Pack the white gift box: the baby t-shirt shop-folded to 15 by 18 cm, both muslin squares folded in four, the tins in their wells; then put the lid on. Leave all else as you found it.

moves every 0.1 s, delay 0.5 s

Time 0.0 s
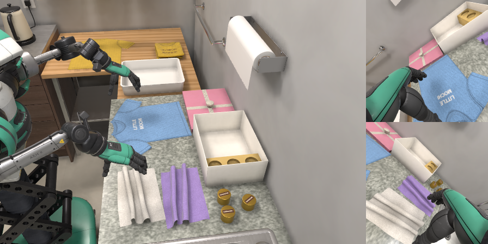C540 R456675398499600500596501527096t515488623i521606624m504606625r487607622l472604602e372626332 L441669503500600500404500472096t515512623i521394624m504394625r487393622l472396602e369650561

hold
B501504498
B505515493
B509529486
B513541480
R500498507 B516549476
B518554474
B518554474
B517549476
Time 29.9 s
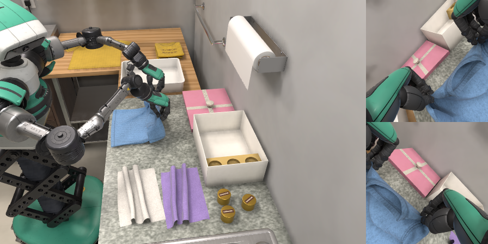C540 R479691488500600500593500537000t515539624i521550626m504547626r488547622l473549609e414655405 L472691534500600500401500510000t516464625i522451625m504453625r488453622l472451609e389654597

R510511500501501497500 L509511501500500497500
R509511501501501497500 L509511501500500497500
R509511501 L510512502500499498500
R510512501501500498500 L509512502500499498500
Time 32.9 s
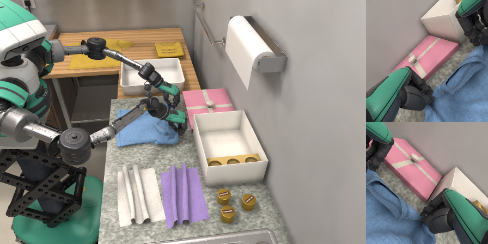C540 R498714490510599503594490533000t515540624i521550626m504547626r488547622l473549609e417664415 L491714537510600499401510507000t516464625i522451625m504453625r488453622l472451609e394663589

R501501500497501508500 L501500500501499509500
R501501501497501508500 L501501500501500509500
R501501501497500508500 L501502500501500509500
R501501500496500508500 L502501500501499509500
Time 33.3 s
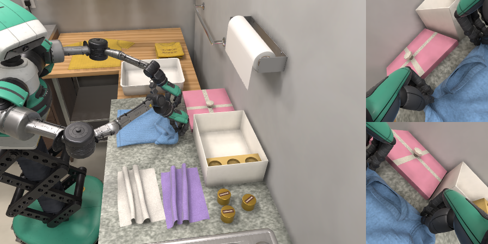C540 R498715490495600499594505532000t515540624i521550626m504547626r488547622l473549609e419663421 L491715537495600500400495506000t515464625i522451625m504453625r488453622l472451609e397662584

R501502500496501509500 L502501500501499508500
R501502500497501508500 L501501500501500508500
R500501501497500508500 L501501500501500508500
R501501500497500507500 L501500500500499507500
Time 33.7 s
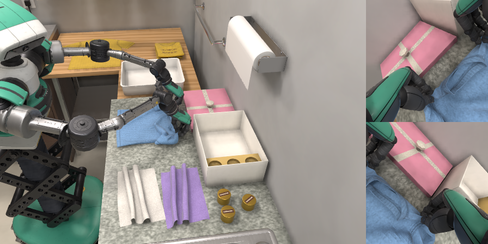C540 R498715490482598495593519531000t515540624i521551626m504547626r488547622l473549609e420662428 L491715537481598501402481505000t515464625i522451625m504453625r488453622l472451609e401661577

R500501500498500506500 L501501500500499506500
R500501500498500504500 L500501500501500505500
R500500501499500502500t506538477i497475487m501488492 L500500499501500503500
R500500500499500501500t504532483i497479490m501490494
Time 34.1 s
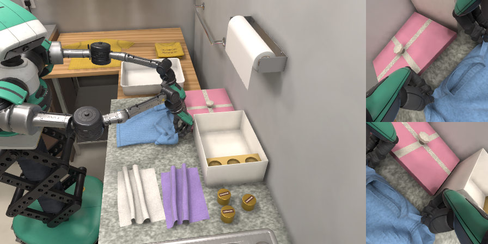C540 R498716490469595490590532529000t515540624i521551626m504547626r488547622l473549609e422660439 L491716537468595502405468504000t515464625i522451625m504453625r488453622l472451609e404660567

Rt503525489i498484493m501492496
Rt502520492i498486494m501493496
hold
hold
